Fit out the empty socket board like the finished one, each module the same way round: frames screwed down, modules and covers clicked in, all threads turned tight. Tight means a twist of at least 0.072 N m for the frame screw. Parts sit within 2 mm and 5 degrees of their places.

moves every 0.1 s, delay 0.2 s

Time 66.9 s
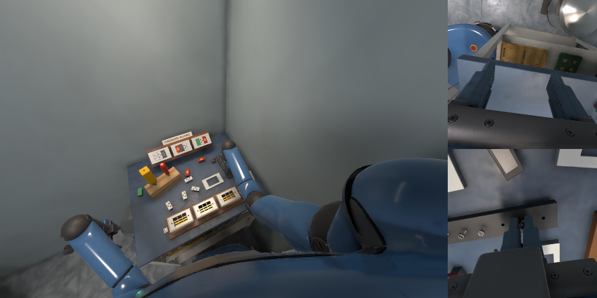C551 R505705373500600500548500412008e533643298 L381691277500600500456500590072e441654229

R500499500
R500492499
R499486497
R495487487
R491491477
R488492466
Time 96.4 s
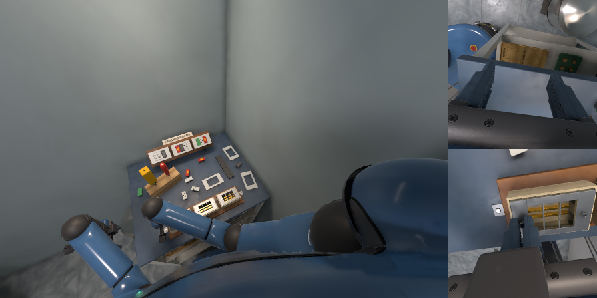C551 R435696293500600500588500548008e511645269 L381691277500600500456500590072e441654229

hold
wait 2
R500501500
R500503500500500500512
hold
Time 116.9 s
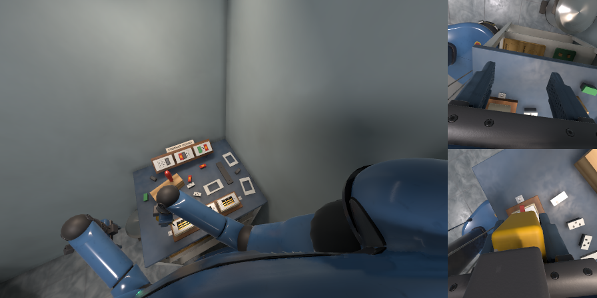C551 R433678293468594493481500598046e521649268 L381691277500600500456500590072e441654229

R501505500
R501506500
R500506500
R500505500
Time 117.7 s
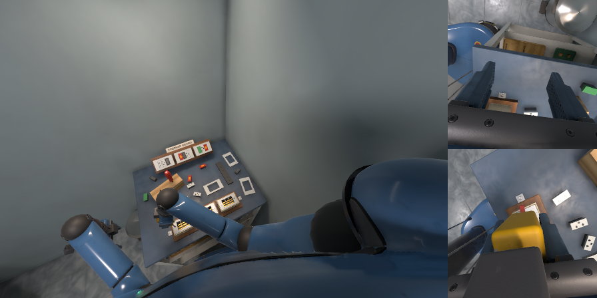C551 R432681293469595494480500598046e521649268 L381691277500600500456500590072e441654229

hold
hold
R500507500
hold
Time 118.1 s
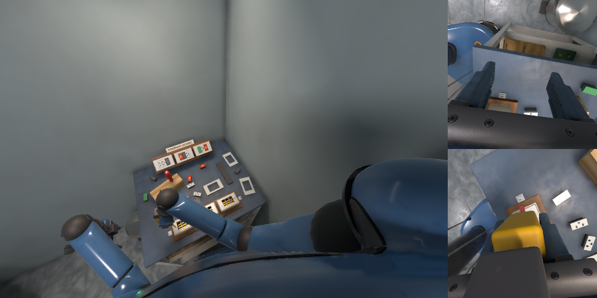C551 R433681293469595494480500598046e521649268 L381691277500600500456500590072e441654229

hold
hold
R499508500
hold
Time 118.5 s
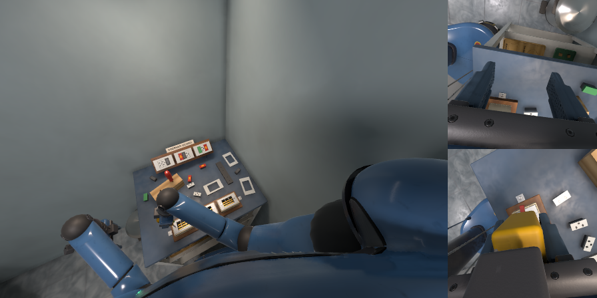C551 R433681293469595493479500598046e521649268 L381691277500600500456500590072e441654229

hold
hold
hold
hold
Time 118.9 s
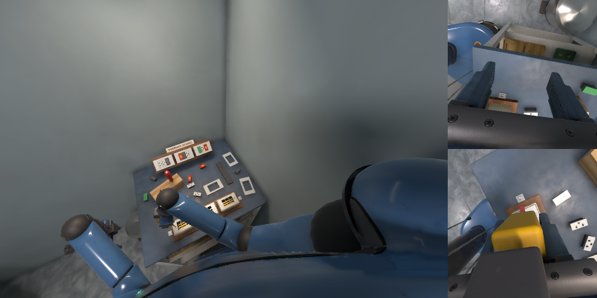C551 R433681293469595494480500598046e521649268 L381691277500600500456500590072e441654229

R499501500500497501500
R499495499500494501500
R499490500500495501500
R501489501
R512493505500501500500
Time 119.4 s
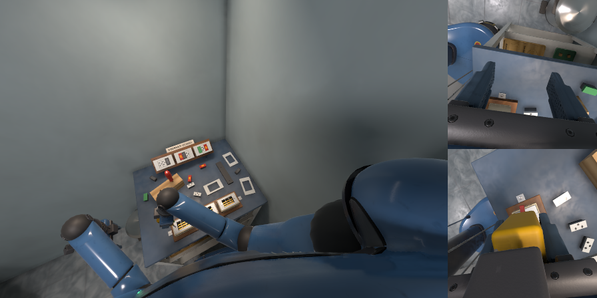C551 R433680293469595492475500597046e521649268 L381691277500600500456500590072e442654229

R523497510500502500500
R532498515500503500500
R536498518500504500500
R531498516500504500500
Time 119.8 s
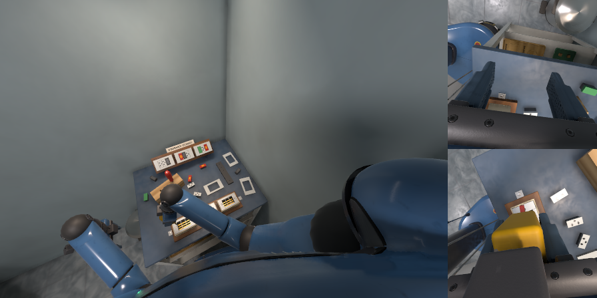C551 R439678296468595493476500597046e527651268 L381691277500600500456500590072e442654229

R523499511
R512501505500501500500
R503503501
R500504500
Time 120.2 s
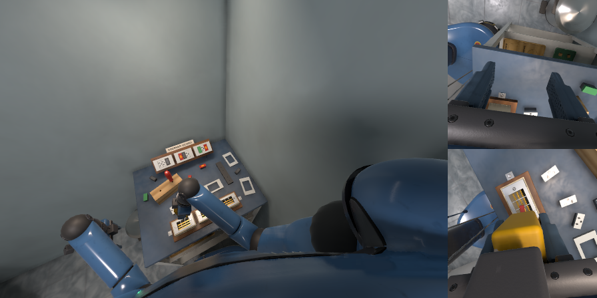C551 R451678302468594494480500598046e533652266 L381691277500600500456500590072e441654229

R500505500
R500506500
R500507500
R500510500
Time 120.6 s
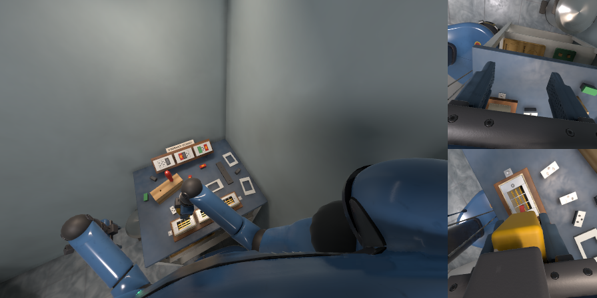C551 R452680302468595494481500598046e534652266 L381691277500600500456500590072e442654229

R500512500
hold
R498512499
hold
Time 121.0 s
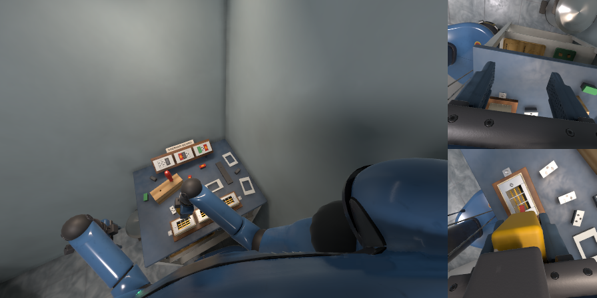C551 R451680303469595495481499598046e533652267 L381691277500600500456500590072e441654229

R498512501
hold
R500513500
hold
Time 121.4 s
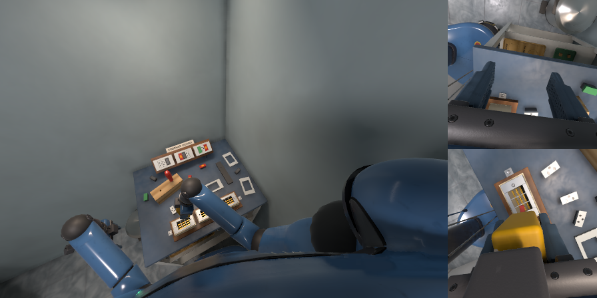C551 R451680303468594494481499598046e533652266 L381691277500600500456500590072e441654229

hold
hold
hold
hold
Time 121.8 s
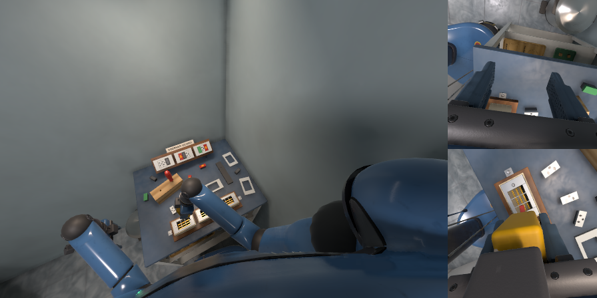C551 R451680303467594494481500598046e533652267 L381691277500600500456500590072e441654230

hold
hold
R500512500
hold
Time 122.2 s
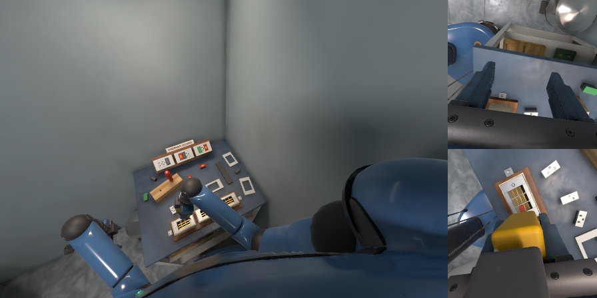C551 R451680303468594494481499598046e533652266 L381691277500600500456500590072e441654229

hold
hold
hold
hold
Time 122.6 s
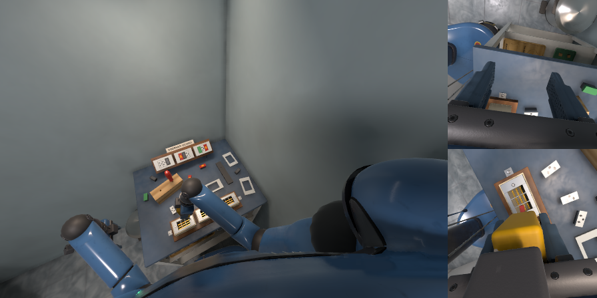C551 R451680303468594494481500598046e533652267 L381691277500600500456500590072e441654229

R497511500
hold
R500511500
hold
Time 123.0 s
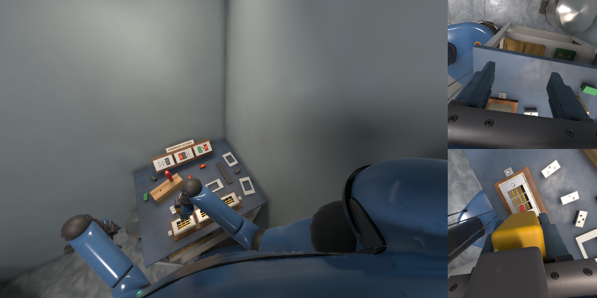C551 R451681303468594494481500598046e533652266 L381690277500600500456500590072e441654229

hold
R501512500
hold
hold
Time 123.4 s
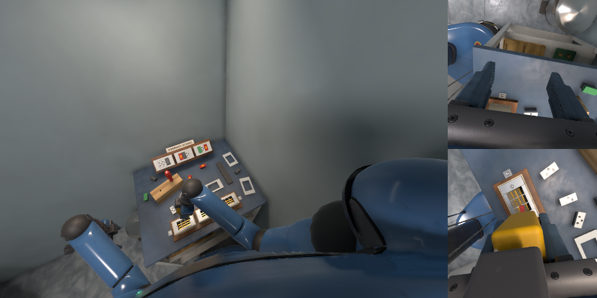C551 R451681303467594494481499598046e534652266 L381691277500600500456500590072e441654229

hold
hold
hold
hold
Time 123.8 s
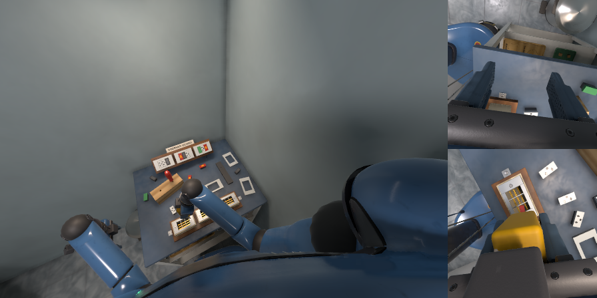C551 R451681303467594495481499598046e534652266 L381691277500600500456500590072e441654229

hold
hold
hold
R500512499499500499500
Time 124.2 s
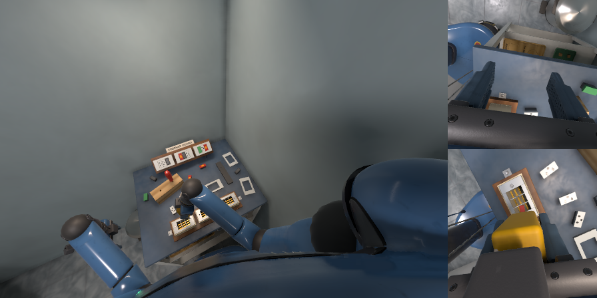C551 R451681303467594494481499598046e534652266 L381691277500600500456500590072e441654229

hold
hold
hold
hold
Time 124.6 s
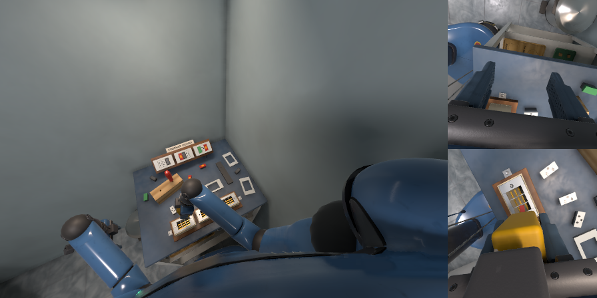C551 R451681303467594495481499598046e533652266 L381691277500600500456500590072e441654229

hold
hold
hold
hold
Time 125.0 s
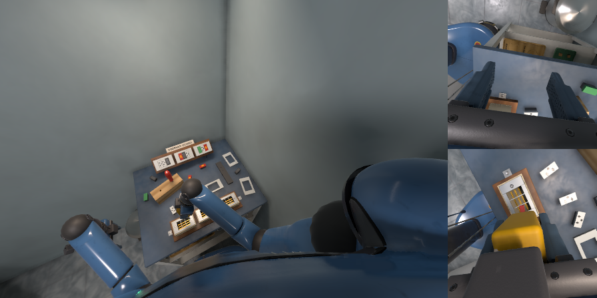C551 R451681303467594495481499598046e533652266 L381691277500600500456500590072e441654229

hold
hold
hold
hold
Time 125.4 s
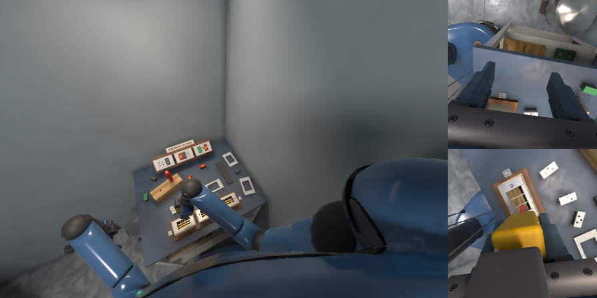C551 R451681303467594495481499598046e533652266 L381691277500600500456500590072e441654229

hold
hold
hold
hold
